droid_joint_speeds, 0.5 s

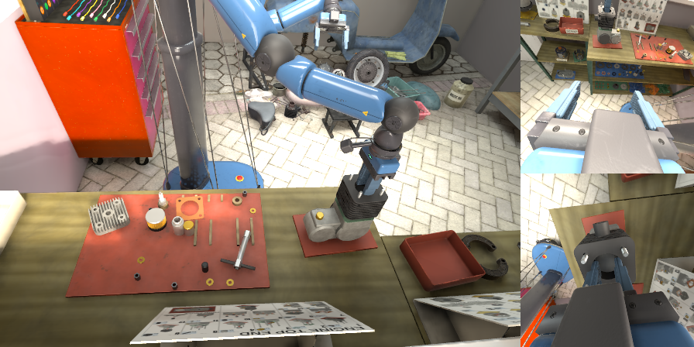R joints 10 47 47 0 -93 -46, 677 -324 215, 1 0 -100, 58 -81 1, 27. L joints 30 -6 126 63 -111 -68, 404 191 317, 33 -77 -54, -92 -39 0, 94. Torso joints 814. Base. Camera 612 -946 803, -24 65 -72, 90 43 8

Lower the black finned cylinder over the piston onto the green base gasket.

[-0.01, 0.01, -0.06, 0.00, 0.05, 0.01, 0.61, 0.00, 0.00, 0.00, 0.00, 0.00, 0.00, 0.00, 0.000, 0.000, 0.000, 0.000]
